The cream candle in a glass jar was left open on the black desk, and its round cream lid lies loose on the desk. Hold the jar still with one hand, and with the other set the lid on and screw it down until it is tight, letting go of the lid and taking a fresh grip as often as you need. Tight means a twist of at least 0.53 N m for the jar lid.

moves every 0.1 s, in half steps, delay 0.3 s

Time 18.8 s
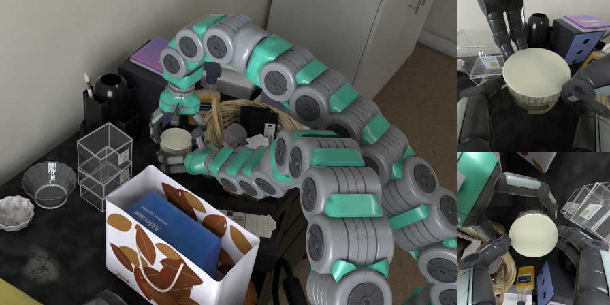C543 R508756527501600500401500516069t500456645i512543647m488542647e557674489 L508767525442548565575500566071t500547645i512459647m488459646e563682445

R501500502501614502500
R500500500501608502500e503496501
R500500500500602500500
R501500502500600500500
R500502500501598502500
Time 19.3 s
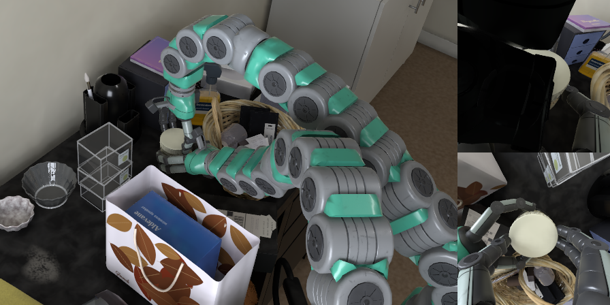C543 R508756527500600500451500587069t500456645i512542647m488541647e557675489 L508767525442548565575500566071t500547645i512459647m488459646e563682445

R502502499501598502500e504494500
R500500500500600500500e501496502
R500500500502600499500e497500499
R500502500500600500500e499500498
R500500500500598500500e501500502
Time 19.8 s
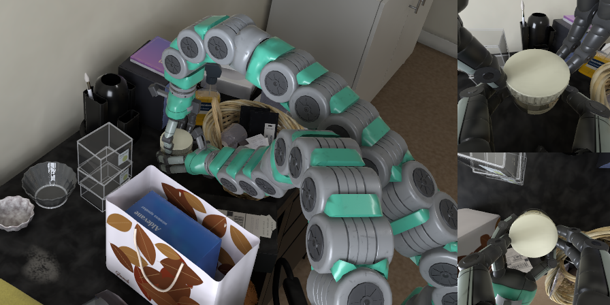C543 R508756526500600500547500588069t500456645i512542647m488541647e557674489 L508767525442548565575500566071t500547645i512459647m488459646e563682445

R501500502500596500500e501500502
R500502500500590500500
R500502500500574500500
R500500500500556500500
R500500500500542500500
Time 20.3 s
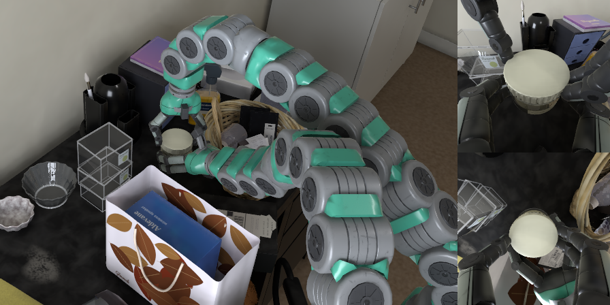C543 R508757526500600500598500519069t500456645i512542647m488541647e557674489 L508767525442548565575500566071t500547645i512459647m488459646e563682445

R498500501501534502500
R500500500500500500500 L500500500500500500500t500466493i500531492m500531493
hold
hold
hold
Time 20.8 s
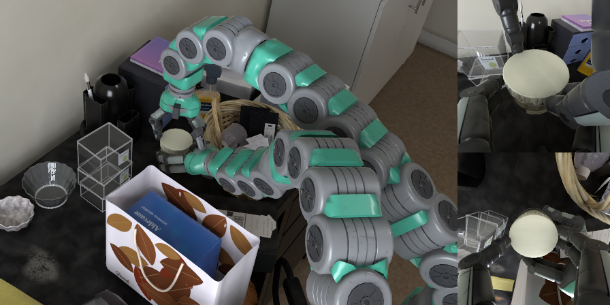C543 R508757526500600500598500480069t500456645i512542647m488542647e556675488 L508767525443548567576501565070t500546645i512459647m488459647e562682444

hold
Rt500533492i500472494m500473494
Rt500516498i500486498m500487498
Rt500499500i500500501m500500501
Ri500501500m500501500
Rt500499500i500502500m500501500
Rt500499500i500502500m500502500
Rt500497500i500503500m500503500
Rt500492500i500508500m500509500
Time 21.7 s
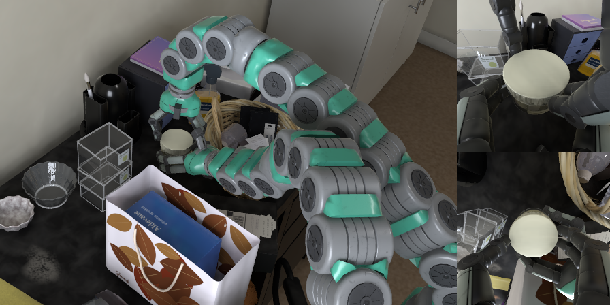C543 R508757526500600500599499485074t500454645i512545647m488544647e556675488 L508767525443548566576501565070t500546645i512459647m488459647e563682444

Rt500494500i500506500m500507500
hold
L500498500
R500492500500484500500
R500482500500460500500
R500482500500440500500
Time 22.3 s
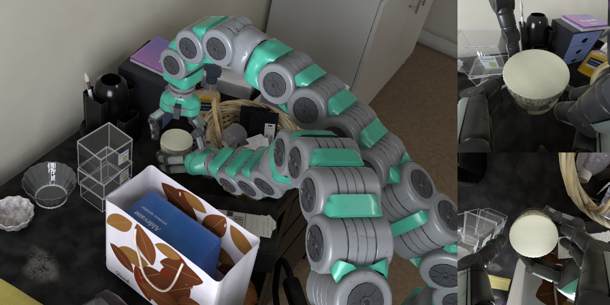C543 R508757526500600500599500485087t500447645i512551647m488551647e556675488 L508767525443548566576501565070t500546645i512459647m488459647e563682444

R501492502500426500500
R502506503500426500500
R498518501500434500500
R498518501500454500500
R500510500498478501500
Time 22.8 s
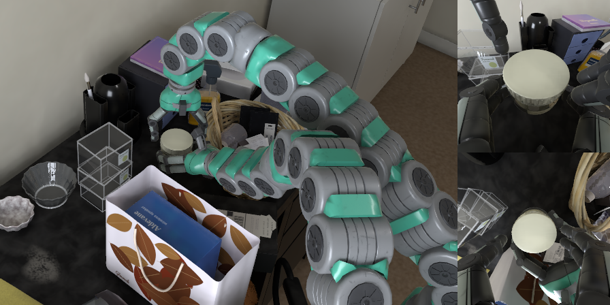C543 R508754526500600500597500524088t500447645i512551647m488552647e557673488 L508767525443548566576501565070t500546645i512459647m488459647e563682444

hold
hold
Rt500503501
Rt500510500i500495499m500495499
Rt500515500i500489500m500489500
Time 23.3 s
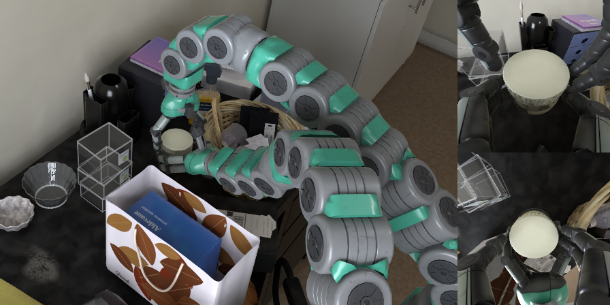C543 R508757526500600500583500556088t500447645i512552647m488552647e557674489 L508767525443548566576501565070t500546645i512459647m488459647e563682444

Rt500510500i500489500m500489500
Rt500494500i500488500m500488500
R501500502t500504500i500494500m500494500
Rt500521497i500486499m500486499
Rt500536492i500479497m500479497
Ri500478496m500478496
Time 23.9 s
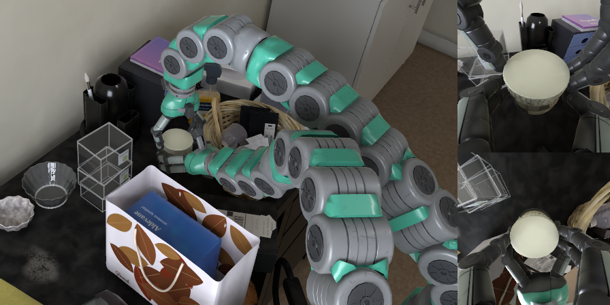C543 R508757526500600500583500556072t500454646i512544647m488544647e557674489 L508767525443548566576501565070t500547645i512459647m488459647e563682444

R500500500500510500500t500537490i500472494m500473494
R500500500500522500500i500471494m500472494
R500500500500528500500
R500500500501528502500t500535491
R500500500501524502500 L499500498500494500500
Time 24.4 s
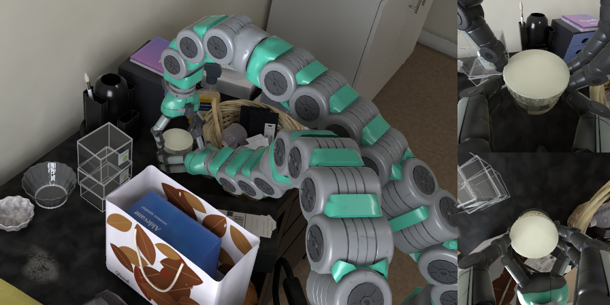C543 R508757526500600500584500554069t500456645i512542647m488542647e557674489 L508767525443548566576501565070t500547645i512459647m488459647e563682444

R500500500500516500500
R500500500500512500500 L501500497502492499500
R498500501500512500500
R498500501500512500500
R500500500500512500500 L500500500
